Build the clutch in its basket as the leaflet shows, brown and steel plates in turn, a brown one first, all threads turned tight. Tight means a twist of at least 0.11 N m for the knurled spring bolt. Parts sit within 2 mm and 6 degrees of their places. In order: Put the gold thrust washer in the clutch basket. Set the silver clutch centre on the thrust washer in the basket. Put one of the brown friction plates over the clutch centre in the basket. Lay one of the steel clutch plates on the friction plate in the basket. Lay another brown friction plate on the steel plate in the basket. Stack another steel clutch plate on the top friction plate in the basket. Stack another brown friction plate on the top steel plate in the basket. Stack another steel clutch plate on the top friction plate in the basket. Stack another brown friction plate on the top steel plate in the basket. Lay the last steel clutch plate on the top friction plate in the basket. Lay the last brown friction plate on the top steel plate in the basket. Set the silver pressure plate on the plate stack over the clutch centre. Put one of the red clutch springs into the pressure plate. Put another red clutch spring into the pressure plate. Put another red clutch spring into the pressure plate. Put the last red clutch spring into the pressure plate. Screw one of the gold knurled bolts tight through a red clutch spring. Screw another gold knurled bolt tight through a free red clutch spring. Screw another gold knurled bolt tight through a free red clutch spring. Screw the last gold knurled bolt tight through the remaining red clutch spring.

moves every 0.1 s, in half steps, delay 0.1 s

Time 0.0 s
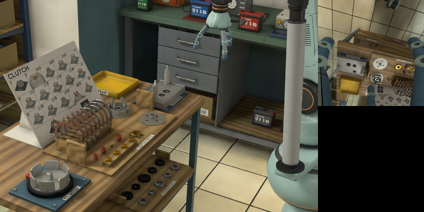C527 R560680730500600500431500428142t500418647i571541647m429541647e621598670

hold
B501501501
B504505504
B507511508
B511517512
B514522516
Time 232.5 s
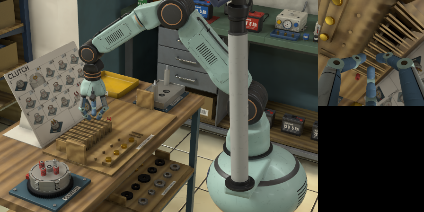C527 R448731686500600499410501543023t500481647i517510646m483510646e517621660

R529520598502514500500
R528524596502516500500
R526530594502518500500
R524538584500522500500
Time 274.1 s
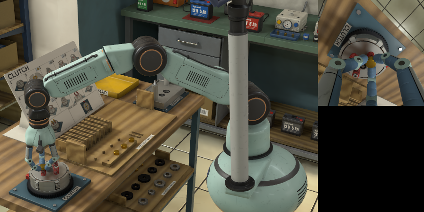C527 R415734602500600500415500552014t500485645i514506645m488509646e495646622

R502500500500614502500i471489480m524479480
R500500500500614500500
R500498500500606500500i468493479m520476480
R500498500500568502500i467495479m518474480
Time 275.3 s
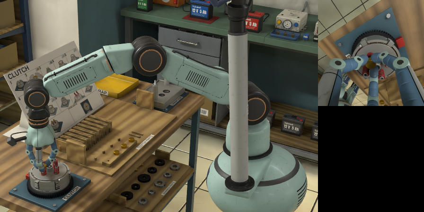C527 R414734602500600500478500598013t500485645i513502644m488512646e495645622

R504496500t500499500i503498500m503502499
R504484500t500497500i505499500m502503499
R504474502500496500500i504499500m501503499
R511472511500482500500t500498499
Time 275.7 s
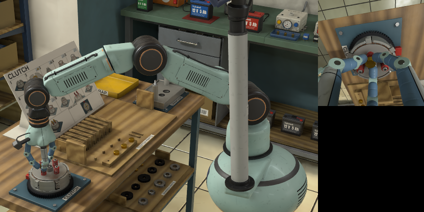C527 R415732602500600500460500592019t500482646i516502645m488514646e496644622

R524480524500464500500t500499500i502503500m497500500
R545488543500448500500t500498501i502506501m495498501
R562494560500438500500t500498501i501507501m495497501
R573498569500440498500t500498501i501505501
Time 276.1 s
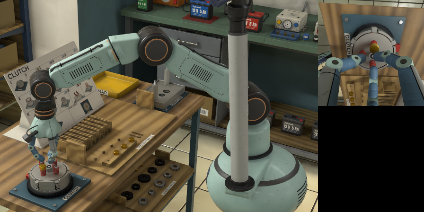C527 R422728609500600500434500575023t500480646i518506645m485513646e503632627

R577502571500446498500i501503501m498498500
R577508571502448498500m498499500
R577510573502450498500
R575512573500450498500
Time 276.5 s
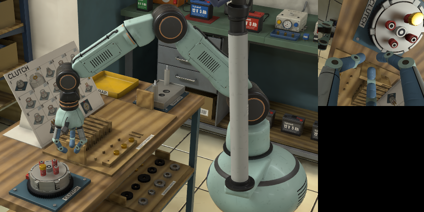C527 R439729625500600500409500542026t500479647i519510646m482511646e514620636

R577516575500446498500i500501500
R577520573500444498500
R577524571500438500500
R572530567502426500500
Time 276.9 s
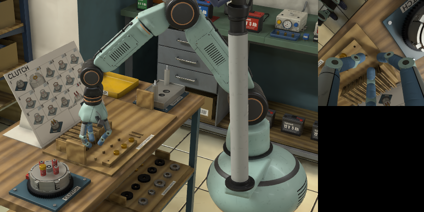C527 R456733641500600499400500502027t500479647i519511646m481511646e523613643

R566538563502416498500
R547544547502410498500
R528542528502412498500
R515532513500432498500
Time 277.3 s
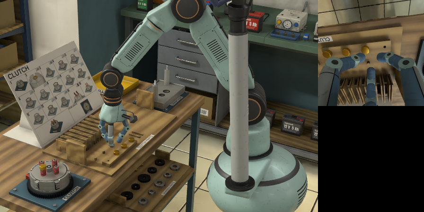C527 R468741653500600500418500443027t500479647i519511646m481511646e524613647

R506520504500456500500
R502508502500478500500
R500502500
hold
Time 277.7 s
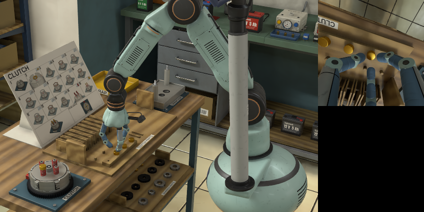C527 R469745654500600499438500422027t500479647i519511646m481511646e523614648

hold
hold
R500512500502500500500
R500524500
